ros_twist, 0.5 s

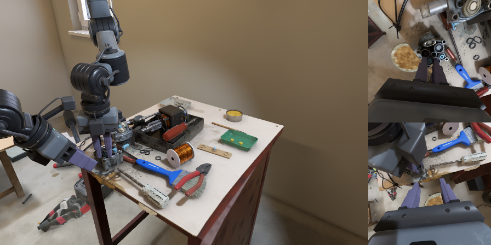R 302 -23 90, 5 59 -81, 100 -9 0, 50. L 275 54 60, 0 0 -100, 68 73 0, 16. Base. Camera 768 -255 440, -51 72 -47, 81 59 1

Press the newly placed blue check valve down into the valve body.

right_twist: {linear: {x: 0.000, y: 0.000, z: 0.000}, angular: {x: 0.00, y: 0.00, z: 0.00}}
right_gripper: {position: 0.050}
left_twist: {linear: {x: 0.011, y: 0.014, z: 0.034}, angular: {x: 0.00, y: 0.00, z: 0.03}}
left_gripper: {position: 0.018}
cmd_vel: {linear: {x: 0.000, y: 0.000}, angular: {z: 0.000}}
